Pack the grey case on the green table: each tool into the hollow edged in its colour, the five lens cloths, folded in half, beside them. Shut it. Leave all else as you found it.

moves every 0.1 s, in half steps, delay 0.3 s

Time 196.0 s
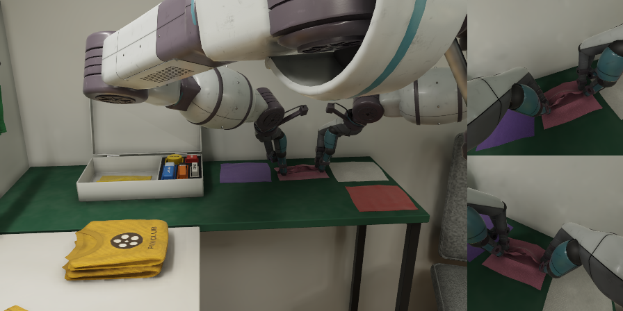C520 R565622572473596492484503599000t521546654i525565655m508554593e688546504 L535622566527596501516497401000t521449655i524430656m509446593e448532460

Rt501507497i501491497 Lm500500496
Rt501508497i501491497m500500496 Lm500500496
R500498500m500500496 L501500498m500500496
R500494500m500500496 L501496498m500500496
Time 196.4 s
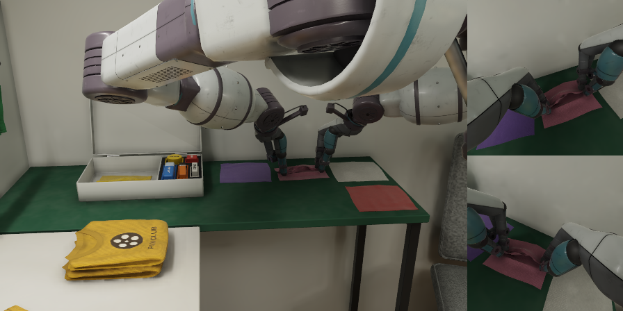C520 R565622572473596492484504599000t521547654i525565655m509554590e688546504 L535622566527596501516497401000t522450655i526432656m509446588e448532460

R501486498m500500496e505488504 L501488498m500500496
R500478497t501507498i501494498m500500496e506484505 L501480498t500489497i501511497m500500496
R500474497m500500498 L500474497t499492497i500509497m500499498
R498474496 L498474499502502501500m500499500
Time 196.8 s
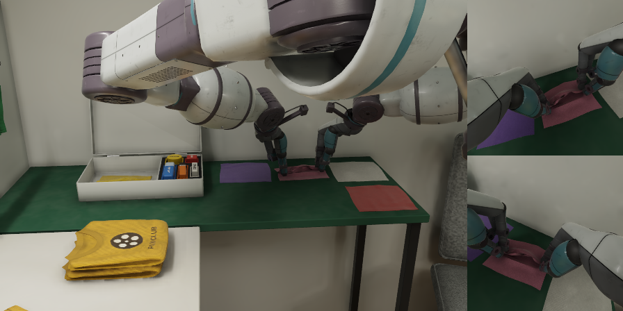C520 R565621572473596492484504599000t521547654i525565655m509555585e689545504 L535621566527596501516496401000t522450655i526432656m509446583e448531460

R497474495503500500500m500500501 L496474499502504501500m500499502e490478499
R495474493503502500500 L496476499503504500500m500500503e490478499
R496474492503502500500m500500501 L494474500503504500500
R496474492503502500500m500500501 L492474501503506500500
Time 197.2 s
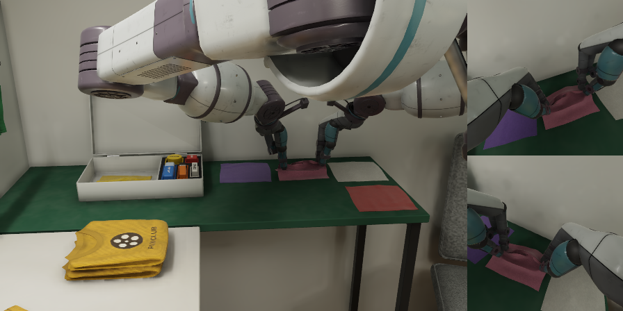C520 R565616571473596493484503599000t521547654i525565655m509555583e690542505 L535615565527596502515497401000t521450654i524432656m509445582e446528460

R496474489506502500500 L492474501504508501500
R496476489506504500500 L493474499504506501500
R495476491 L493474499504506501500m500500501
R495476491504502498500 L492474501504506501500
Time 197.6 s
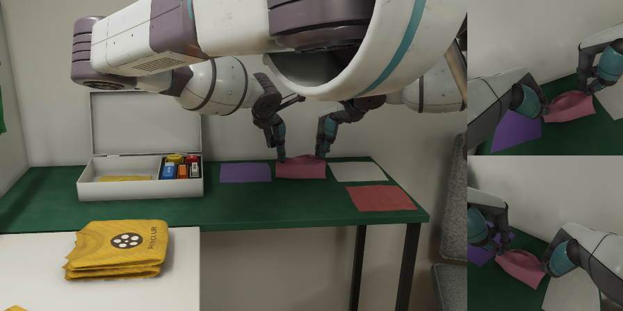C520 R564609569473596497486499599000t521547654i525565655m509555585e690541505 L533609566527596503510501401000t521450654i524432656m509446584e443524459

R495476491504502498500 L492476501504506501500
R493476489504502498500 L494478500504506501500
R495480493503502500500 L494482500502506501500e494480498
R497486495503502500500 L494486500502504501500e496482499
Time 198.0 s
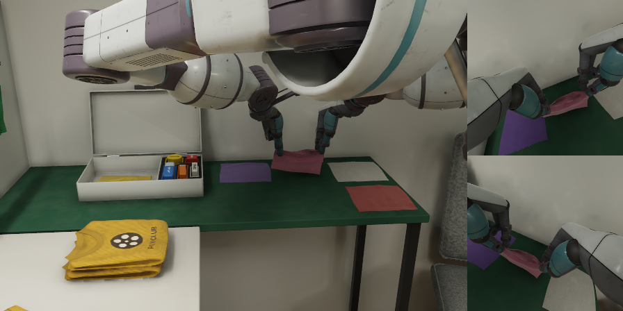C520 R563605567474596500488497599000t521547654i525565655m509555585e691541505 L532604566526596505507504400000t521450654i524432656m509446585e441522457

Le497490500
R500500497 L500500500
hold
hold
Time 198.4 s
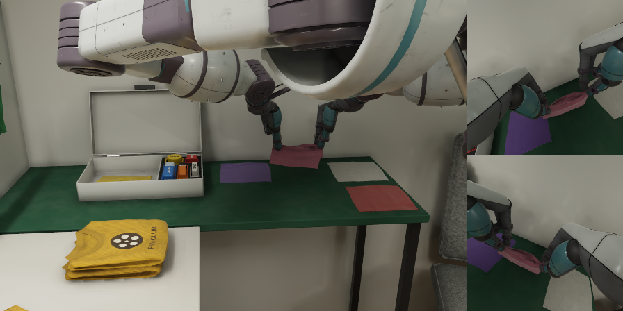C520 R562602566474597502489495599000t521547654i525565655m509555585e691541505 L531601566525597506504505400000t521450654i524432656m509446585e440519457

hold
hold
R490496499 L490496497
R478492498503500500500 L480492496502500501500
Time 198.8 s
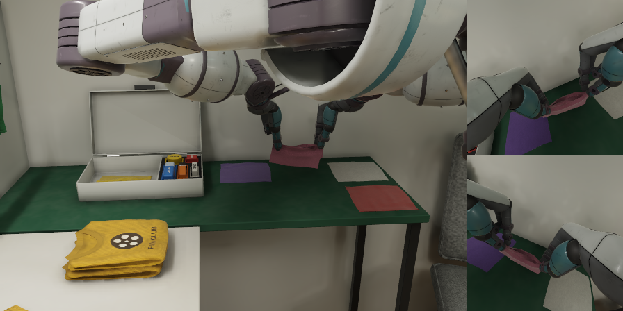C520 R562602566474597502489495599000t521547654i525565655m509555585e691541505 L531601566525597506504505400000t521450654i524432656m509446585e440519457

R465488494 L465488494504502501500
R455484491504498498500e466514519 L458484491
R442478488504496498500e455516525 L444478489504502501500
R432474487507496498500e446522527 L435474487506502502500
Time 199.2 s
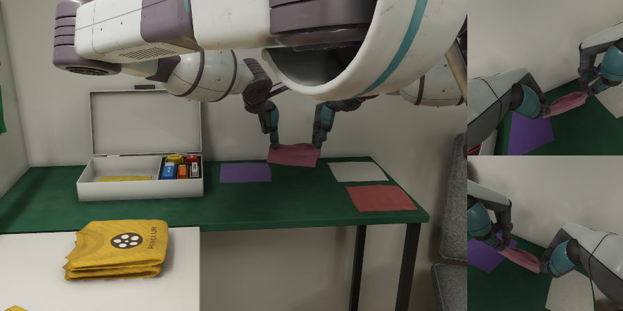C520 R559600566474596503489494599000t521547654i525565655m509555585e688543506 L527600565525597507503507400000t521450654i524432656m509446585e437518455

R426476485507498498500e437528528 L426476485506502502500
R422472484507498498500e432526529 L425472487506502502500
R421472486507498498500e429524529 L425472487506502502500
R421474486507498498500e426522526 L425474487506504502500
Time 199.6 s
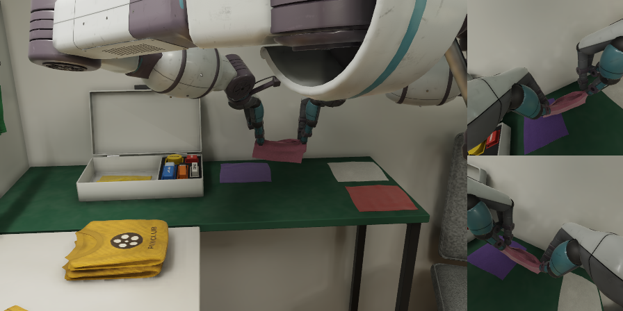C520 R546596563475597507487490599000t521547654i525565655m509555585e677547512 L514595563523597511502510401000t521450654i524432656m509446585e429514446

R422476487507498498500e424522525 L424476488506504502500
R421476488507498498500e423518524 L421476488506502502500
R421486488507498498500e421520522 L421484488504500501500
R418486491507498498500e418518520 L421484491504500501500
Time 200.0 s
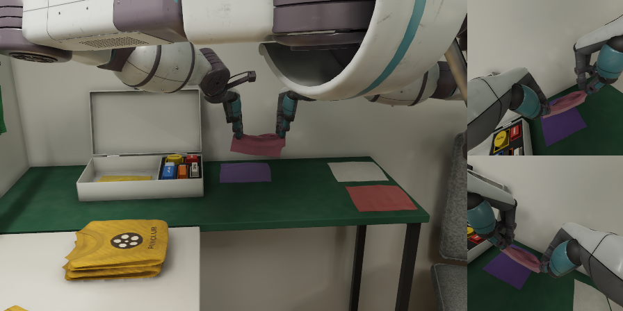C520 R529589561476596511486485598000t521547654i525565655m509555585e662551517 L498589560522596515499515401000t521450654i524432656m509446585e422508437

R418492491e416516516 L420492493504502501500
R417494493506500500500e416514513 L419496494504502501500
R419498494506500500500e419512510 L417498496504500501500
R419502494506500500500i501493498e418514507 L417504496504500501500
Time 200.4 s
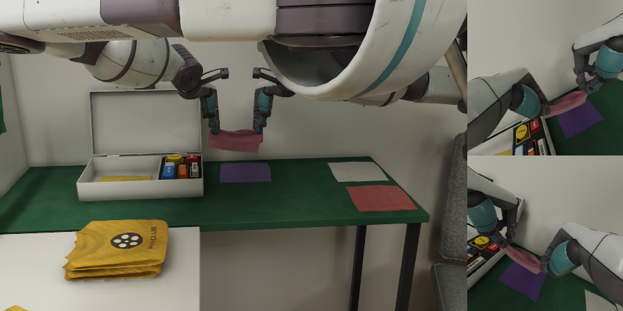C520 R511586558477596515484481597000t521547654i525565655m509555585e645555521 L480586558521596518498519402000t521450654i524432656m509446585e416504428

R418500499506500500500e417510506 L416500497506500502500
R417502496506498500500e418508501 L417502496
R417502496506498500500e419504500 L417502496503500503500t501491498
R417498496506500500500i501493498e419502500 L419498497504500501500
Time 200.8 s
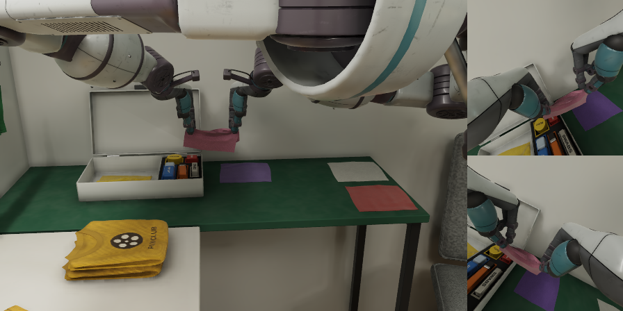C520 R496587558478596518484478596000t521547654i525565655m509555585e628557523 L465586558520596521498522403000t521450654i524432656m509446585e413500421

R420504496506500500500t501508498i501492498m500500499e419502497 L419504497504500501500e494482485
R419504494506500500500i501493498m500500498e420500493 L416502497505500504500t501492498m500500499e489512475
R417498496i501492498e421496491 L416500497505500504500e487538463
R416500495504500501500i501493498e420496490 L416502495504500501500e487552460
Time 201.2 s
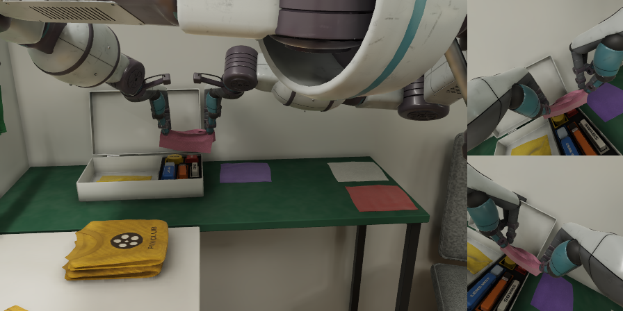C520 R479587557478595521483475595000t521547654i525565655m509555585e610558523 L448587557519595524497525403000t521449654i524431656m509446585e412494418

R417504496506500500500i501492498e422496487 L417506496504500501500e490556465
R419504497506500500500t501509497i501491497m500501499e422494484 L418504499506500502500t501491497i502511497e494556469
R419508500506500500500t502510497m500501498e425492481 L421508501506500502500t501492497i502510497e499558476
R423520501506500500500t502511497i502490497m500501497e427496478 L422520502506500502500e503562484
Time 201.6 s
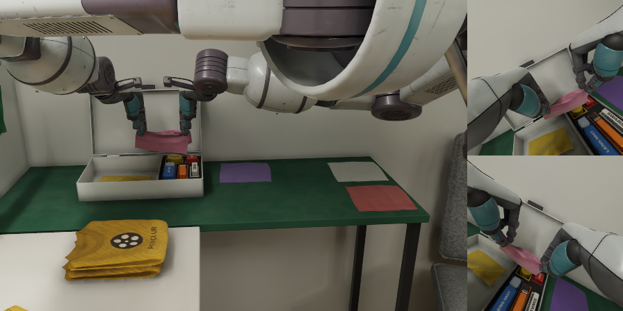C520 R459587556479595524483472594000t521547654i525565655m509555583e593557521 L428587556518595527497528404000t521449654i524431656m509446584e409503411

R432532506507500501500e437500476 L430534506504500501500t501490497i502510497e508564496
R440542509m500500498e447504476 L437542510504500501500t501489497i502511497m500499499e512562505
R456544512504500501500i501490497e458506478 L453544513504500501500i501512497m500499497e515556510
R468542513504500501500e470508480 L466542513504498501500t501487496i501513496e515548513
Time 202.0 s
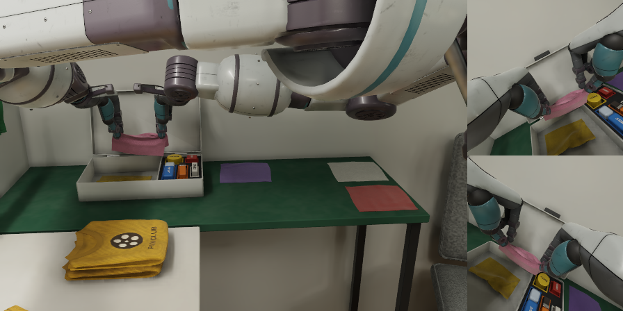C520 R446591557480594527483469594000t521547654i526564655m509556580e578556516 L414591556517594530496531405000t521450654i525432656m509446584e410516408

R480532512e482506485 L477530509504498501500t501486496m500500497e512536510
R486524507t502512497i502490497e488504490 L485520506m500500497e511526509
R493514502502500501500t502511497i501492497 L493512502502500501500t501487496i502511496e506514505
Rt502509498i501495499m500500501 L496504502502500501500t501490497i502509497m500499500e502504501
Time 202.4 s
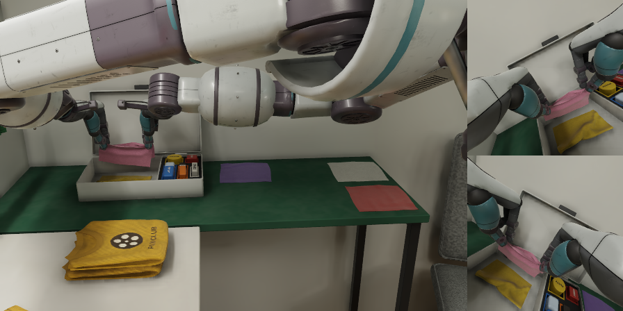C520 R438599559479593530483467593000t520546654i525563654m509556579e570557512 L406599559517593532497533406000t521451654i525433656m509445581e413526410

Rt502508498m500500503 Lt501491498i501508498m500500503
R503502500m500499504 Lt501489497m500501504
Lm500501504
Rm500499502
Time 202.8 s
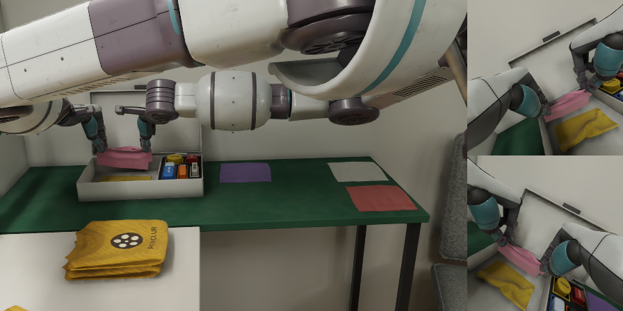C520 R437601559479593530483466593000t520547654i526562654m509556580e569557511 L405600559517593533496534406000t521452655i525434655m509444580e414528411

Rm500500502
Lm500500501
hold
hold
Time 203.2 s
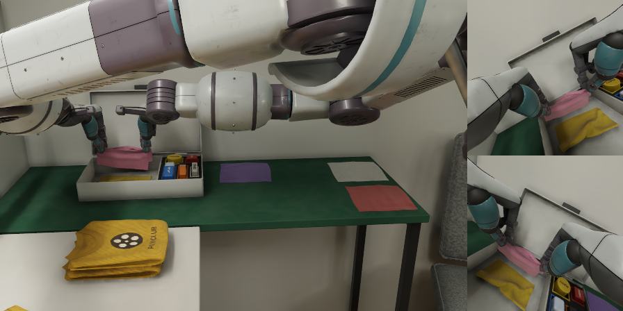C520 R437601560479593530483466592000t520547654i526562654m509554584e569557512 L405600559516593533496534406000t521452655i525434655m509445584e413528411

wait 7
R500504500 L500504500
R500508500 L500508500
R500514500 L501516498
R498518499 L501520498
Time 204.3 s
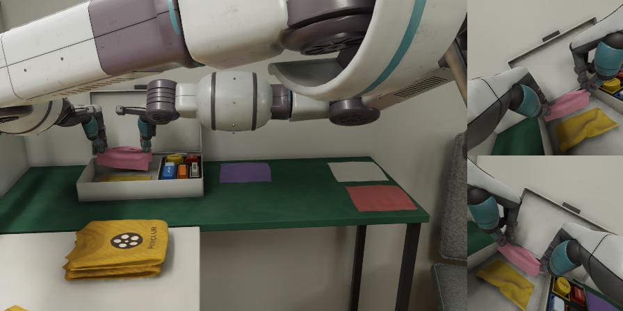C520 R437601560479593530483466592000t520547654i526562654m509555585e569557512 L405600559516593533496534406000t521452655i525434655m509445585e414528411

R500522494 L501524496
R501522490 L501522493
R502518486 L500518487
R501516483 L501516483
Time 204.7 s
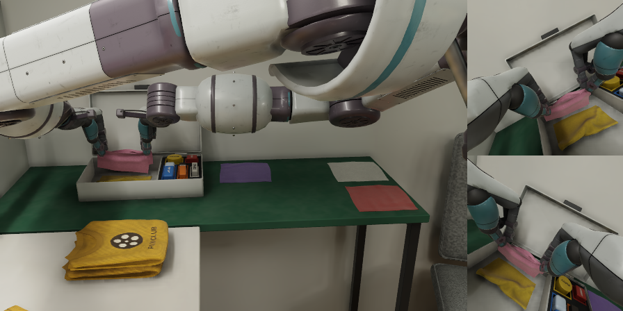C520 R437604559479593530483466593000t520547654i526562654m509555585e569559510 L405604559516593533496534406000t521452655i525434655m509445585e414531411

R501516483 L501516480
R501516480 L501516480
R501516480e503504497 L500514482
R501516480 L501516483
